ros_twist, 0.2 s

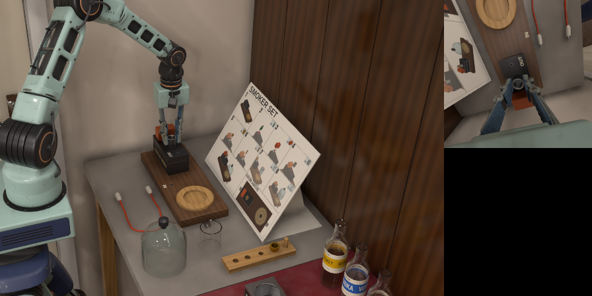R 477 280 130, 0 0 -100, -100 2 0, 27. Base. Camera -76 -1353 1261, 34 76 -56, 92 -38 3

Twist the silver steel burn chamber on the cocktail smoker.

twist: {linear: {x: -0.002, y: 0.001, z: -0.001}, angular: {x: 0.03, y: -0.03, z: -2.07}}
gripper: {position: 0.019}
cmd_vel: {linear: {x: 0.000, y: 0.000}, angular: {z: 0.00}}
